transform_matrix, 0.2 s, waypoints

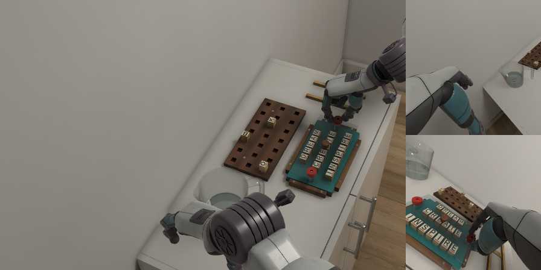R 619 -50 73, 4 3 -100, 96 29 5, 4, tips 12 41 153, 31 75 155, 9 56 86. L 538 570 307, 0 1 -100, -100 0 0, 119, tips 22 14 152, 30 -130 154, 6 -130 154. Camera 138 923 1242, 48 -45 -75, -76 -64 -9
right matrix: -0.291 0.956 0.043 0.619 0.956 0.290 0.032 -0.050 0.018 0.051 -0.999 0.073; gripper: 0.004; thumb: 0.012 0.041 0.153; index: 0.031 0.075 0.155; middle: 0.009 0.056 0.086
left matrix: -0.002 -1.000 0.001 0.538 -1.000 0.002 0.008 0.570 -0.008 0.000 -1.000 0.307; gripper: 0.119; thumb: 0.022 0.014 0.152; index: 0.030 -0.130 0.154; middle: 0.006 -0.130 0.154

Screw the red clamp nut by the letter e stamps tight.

right matrix: -0.291 0.956 0.043 0.618 0.957 0.290 0.032 -0.050 0.018 0.051 -0.999 0.073; gripper: 0.000; thumb: 0.024 0.049 0.151; index: 0.026 0.067 0.152
left matrix: -0.001 -1.000 0.001 0.537 -1.000 0.001 0.008 0.570 -0.008 -0.001 -1.000 0.307
